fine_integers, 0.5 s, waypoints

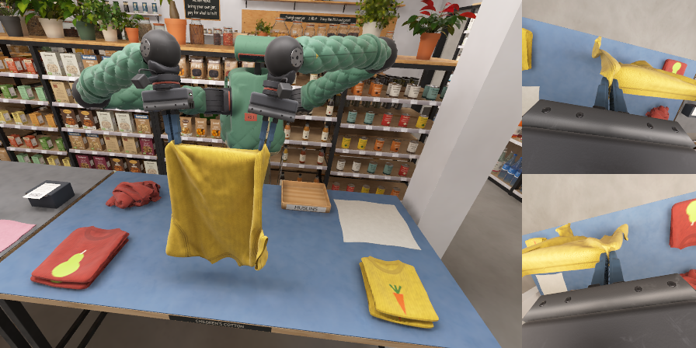R 807 -326 471, 29 7 -96, -21 -97 -13, 4. L 864 -104 471, 21 -20 -96, -29 -95 13, 5. Base. Camera 1421 -214 711, -86 16 -49, 16 99 5
80662,-32620,47069,-29874,3490,-4244,437,86400,-10366,47145,29225,-4041,3565,478,0,0,0

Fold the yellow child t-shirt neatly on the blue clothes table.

80655,-32631,47082,-29879,3488,-4246,637,86395,-10351,47160,29231,-4033,3571,611,6,9,2
